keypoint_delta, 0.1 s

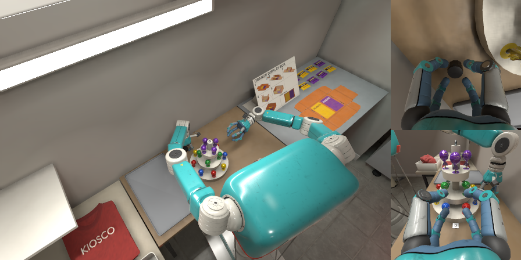R 174 998 741, -78 17 -59, -33 70 64, 44, tips 0 -29 123, 29 0 123, 0 29 123, -29 0 123. L -100 1135 752, 0 100 0, 86 0 -51, 42, tips 0 28 123, 28 0 123, 0 -27 123, -27 0 123. Base. Camera 1163, -3 79 62, 100 3 0

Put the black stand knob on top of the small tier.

R500500500502497497499503503t500500500i500500500m500500500r500500500 L500509500504499498496499502t500500500i501500499r500500500 B500500500
